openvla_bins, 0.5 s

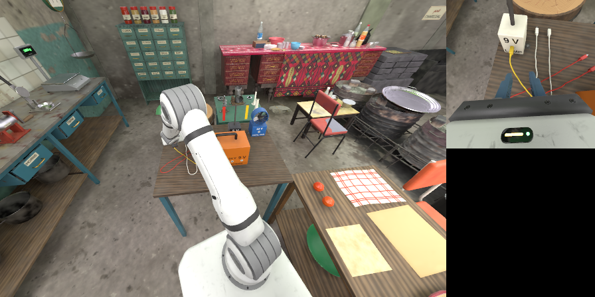R -298 -44 941, -20 8 98, 94 -27 22, 34. Base. Camera 757, 0 -71 -70

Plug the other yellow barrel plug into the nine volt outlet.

192 172 76 98 93 85 78 128 128 128
